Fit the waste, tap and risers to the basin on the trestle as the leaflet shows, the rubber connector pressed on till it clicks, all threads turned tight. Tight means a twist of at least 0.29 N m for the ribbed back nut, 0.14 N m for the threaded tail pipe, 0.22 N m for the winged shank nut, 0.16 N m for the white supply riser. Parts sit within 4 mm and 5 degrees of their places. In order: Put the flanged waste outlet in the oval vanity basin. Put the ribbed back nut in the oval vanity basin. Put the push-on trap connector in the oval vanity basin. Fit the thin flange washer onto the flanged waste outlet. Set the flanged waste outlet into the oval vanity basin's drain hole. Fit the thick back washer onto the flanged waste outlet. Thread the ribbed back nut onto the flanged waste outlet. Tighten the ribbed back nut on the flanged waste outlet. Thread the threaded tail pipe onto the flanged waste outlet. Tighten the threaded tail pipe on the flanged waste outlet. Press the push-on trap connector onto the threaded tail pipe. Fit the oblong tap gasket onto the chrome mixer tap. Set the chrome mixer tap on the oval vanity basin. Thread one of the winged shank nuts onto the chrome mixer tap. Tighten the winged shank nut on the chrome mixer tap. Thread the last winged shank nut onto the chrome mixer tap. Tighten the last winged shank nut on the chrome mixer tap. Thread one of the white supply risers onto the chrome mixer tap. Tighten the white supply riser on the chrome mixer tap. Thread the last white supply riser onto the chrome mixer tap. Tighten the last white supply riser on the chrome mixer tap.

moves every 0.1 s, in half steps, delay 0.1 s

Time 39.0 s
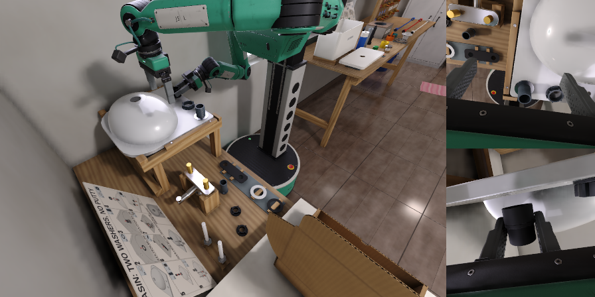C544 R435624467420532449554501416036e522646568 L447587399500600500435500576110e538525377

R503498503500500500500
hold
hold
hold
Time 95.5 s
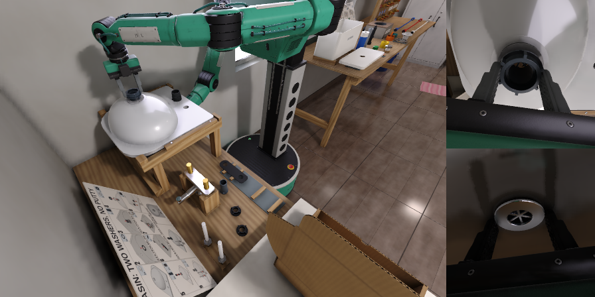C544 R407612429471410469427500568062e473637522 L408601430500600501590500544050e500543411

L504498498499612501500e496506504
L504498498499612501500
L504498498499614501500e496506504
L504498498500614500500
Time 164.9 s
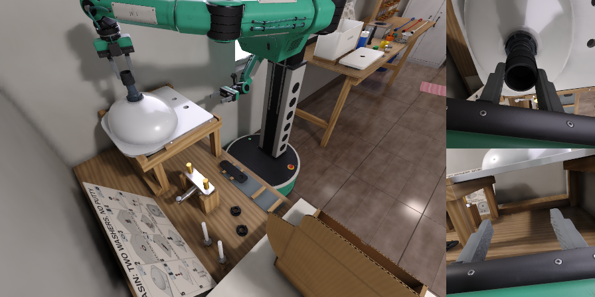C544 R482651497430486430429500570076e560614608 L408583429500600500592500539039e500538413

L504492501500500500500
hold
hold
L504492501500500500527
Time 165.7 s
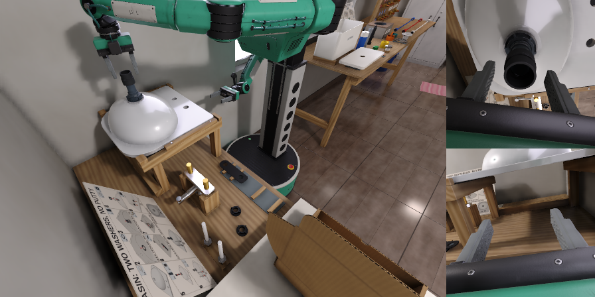C544 R482651497430486430429500570076e560613608 L409582429500600500592500539066e500538413

L517452494500498500500e508470491
L543452480501496501500
L578486463501494501500
L598520452504492501500
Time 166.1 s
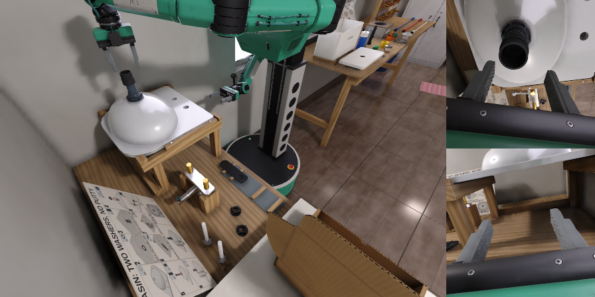C544 R482651497430486430429500570076e560614608 L415575427499600500591501540066e503533408

L603536450504490501500e586522397
L601544455503490500500
L596550460504492498500
L590560464506492500500
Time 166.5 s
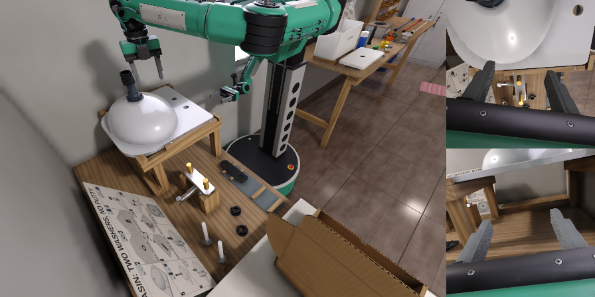C544 R482651497430486430429500570076e560614608 L437584416498600502588501547066e522538385

L586568462504490501500
L581576465503490500500
L575582471503490500500e573540461
L571586476503490500500e569540469
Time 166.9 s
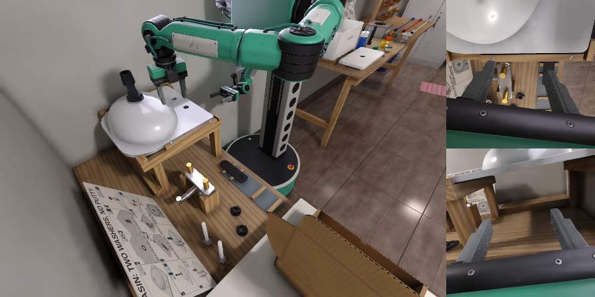C544 R482651497430486430429500570076e560614608 L455600408497600504585501553066e541548372

L568588479503492500500e567544474
L566590482501492499500e561544480
L565590486499492499500e557542485
L565592489499494499500e553540489
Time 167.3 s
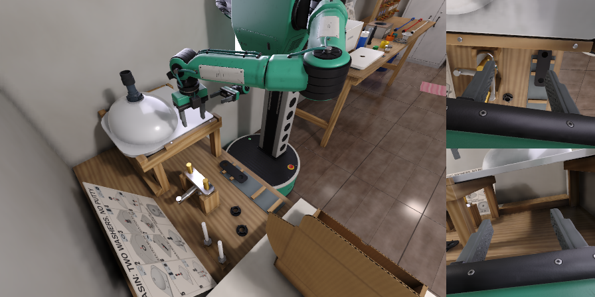C544 R482651497430486430429500570076e560614608 L468617403496600505581500558066e556557366

L563594490499494499500
L562594492497494497500
L562594495497494497500
L561594496497494497500
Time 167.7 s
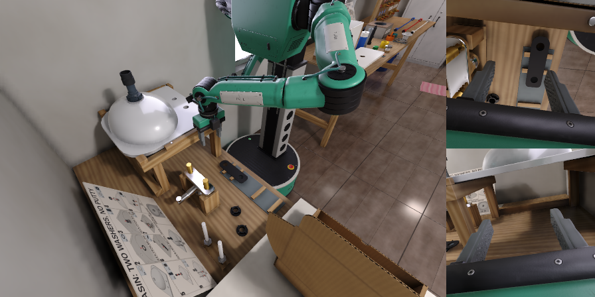C544 R482651497430486430429500570076e560614608 L484641401497600503578500562066e568567364

L561596496497494497500e538536503
L558594496496496499500e534532504
L555592496496496499500e530534506
L548584498497496497500
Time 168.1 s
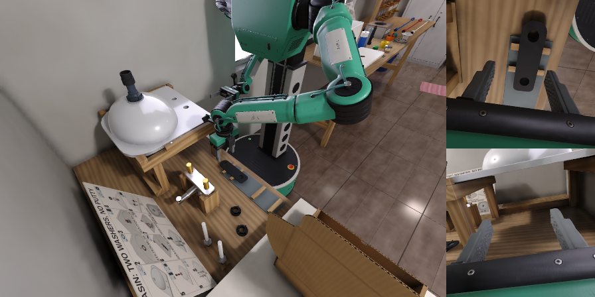C544 R482651497430486430429500570076e560614608 L497663399499600501576500566066e576575365

L535570497
L523548499500498500500
L510520501
hold
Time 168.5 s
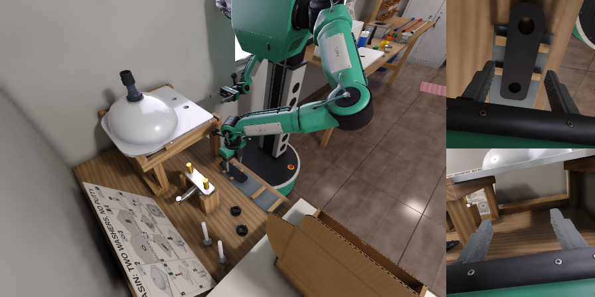C544 R482651497430486430429500570076e560614608 L504677399500600500574500567066e581582367

hold
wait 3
L499498504
hold
L497498503
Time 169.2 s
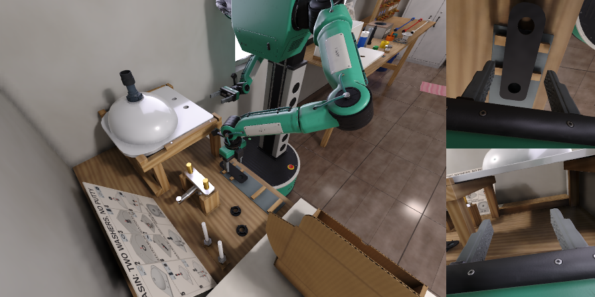C544 R482651497430486430429500570076e560614608 L503677399500600500574500567066e581582367

hold
hold
L500510500
L501524499
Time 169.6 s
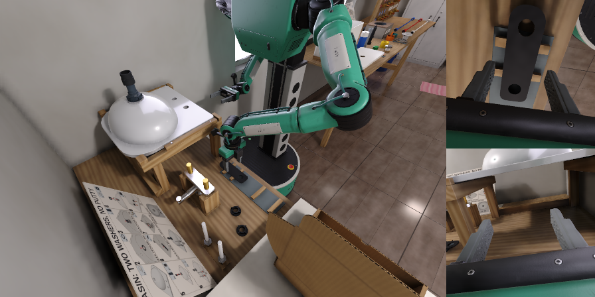C544 R482651497430486430429500570076e560614608 L503677399500600500574500567066e580582367

L500530500
L500528500
L501524501
L501520501
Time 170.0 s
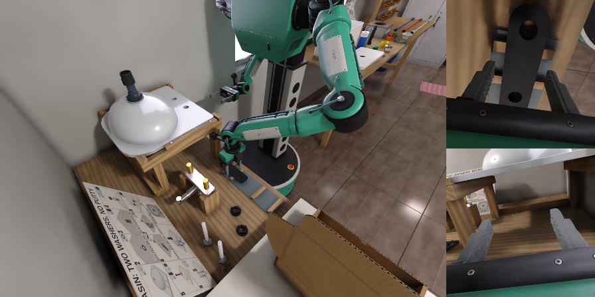C544 R482651497430486430429500570076e560614608 L503683398500600500574500567066e579585368

L500510503
hold
hold
L501498501499498499477
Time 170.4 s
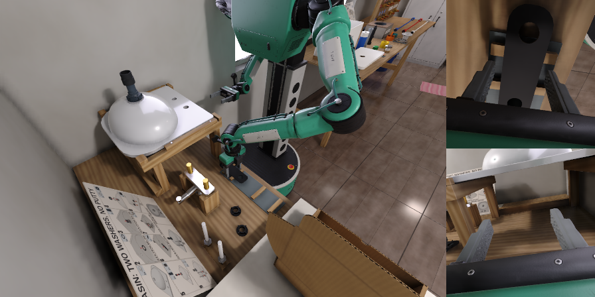C544 R482651497430486430429500570076e560614608 L503686398500600500574500567066e579587369

hold
L499498501
hold
L499492501
